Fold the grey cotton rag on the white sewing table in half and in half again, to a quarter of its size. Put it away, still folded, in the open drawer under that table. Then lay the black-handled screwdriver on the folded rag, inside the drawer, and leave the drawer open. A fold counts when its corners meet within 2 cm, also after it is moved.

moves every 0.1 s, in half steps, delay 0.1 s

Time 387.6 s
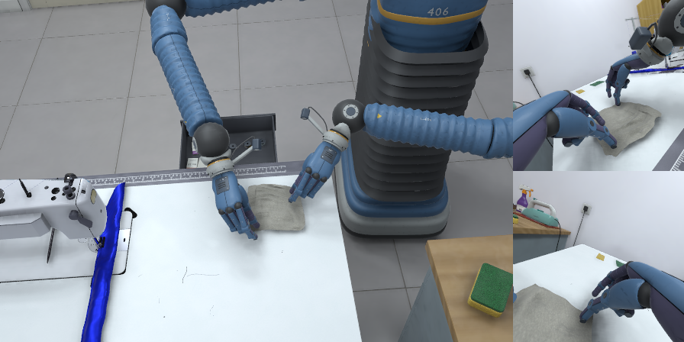C550 R482756421541585467493467406017t515518644i515565642m506534581r491531570e426697576 L508756447447582478519537591013t517478645i515434643m506466581r491469570e663726460

R504492501 L504490503
R504486503 L504482503t491513497e494486497
R504476503 L506468501498500500500
R504464503t498499500 L509452497500500500500t497502499
R502458511502500500500t501502500 L511452494509496497500t500498500
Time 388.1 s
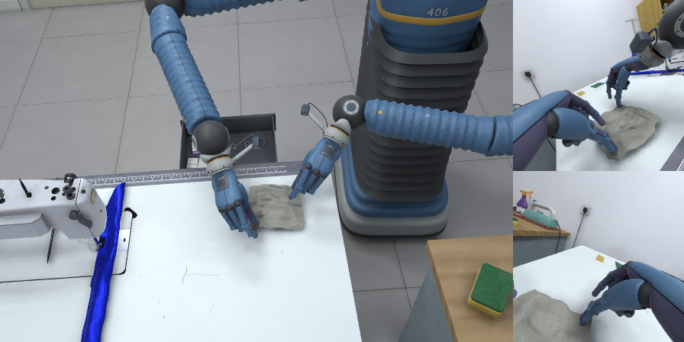C550 R482753421541585466493466406019t514515644i515565642m506534581r491531570e425696576 L508751447447582478520537591020t514486644i515434643m506468581r491469570e663723459

R498456520508498499500 L512464490519490497500t501497500e486482498
R492462535518496499500 L515476486527484497500e488488500
R487470550529494499500 L519478483531482497500e490496500
R485474560535494500500t499500500 L521478484533484496500e490498500
R487476561535494498500 L521480484531486495500e490500500
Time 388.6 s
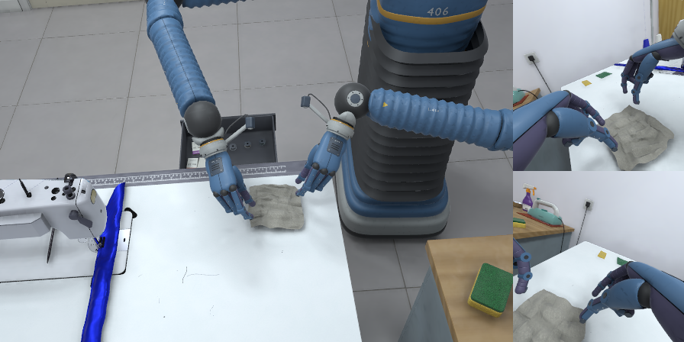C550 R480744431543588481495481402017t516518644i515565642m506534581r491531570e425690581 L512744444451587490509516598016t516481644i515434643m506466581r491469570e663719458

R489478549529494499500 L517480485525486496500m500499500e489498502
R492484535520494500500 L512486492516490499500e489500502
R496490522512496500500 L507492495510494500500t499501499
R500496510
L504496501
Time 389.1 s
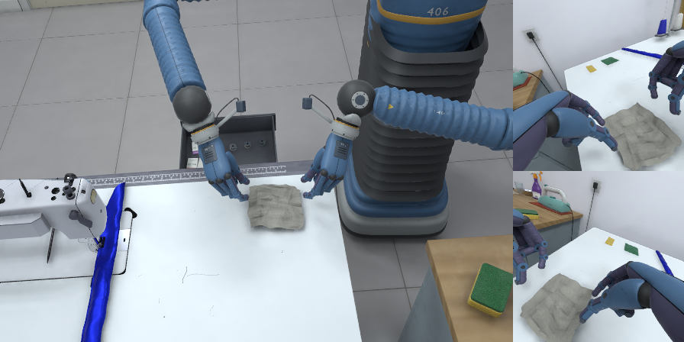C550 R477741442544590500499501400017t516518644i515565642m506534581r491531570e425686584 L515741441453588502500498600015t517480644i515434643m506466581r491469570e662718458

hold
L502496502
R506504501 L496504501e486492499
R513518498500502500500 L486516499500502498500e483472495
R519532497 L476530498501502496500e475454493
R523544496502502500500t500500499 L470540495499502496500e464454496
